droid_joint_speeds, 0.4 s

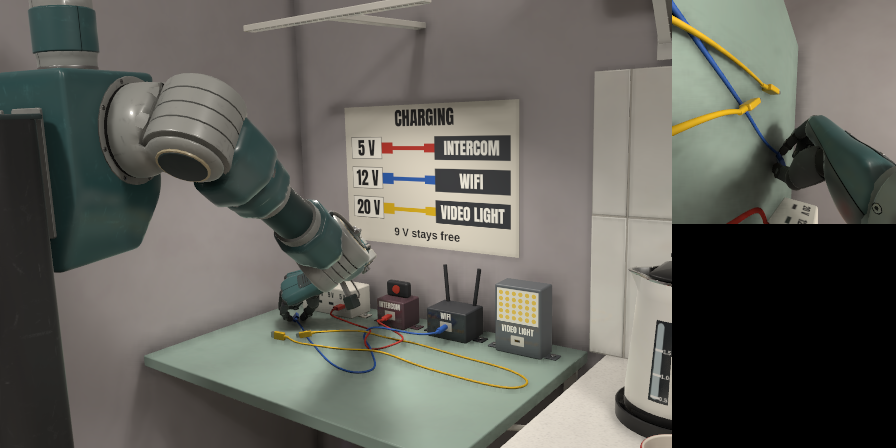R joints 51 10 -41 38 91 -66 -137, 677 9 14, 53 36 -77, -53 85 3, 5, tips 15 33 124, 15 62 125, 6 44 75, -10 40 66, -22 39 60. Torso joints 852. Base. Camera -595 -589 455, 92 36 -17, 35 -93 -5

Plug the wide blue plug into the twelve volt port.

[0.01, 0.03, -0.11, 0.04, 0.05, 0.05, 0.03, 1.00, -0.001, 0.009, -0.002, 0.001, -0.007, -0.002, 0.000, 0.000, -0.003, 0.000, 0.001, -0.002, 0.001, 0.000, -0.004, 0.000, 0.000, 0.000, 0.000]
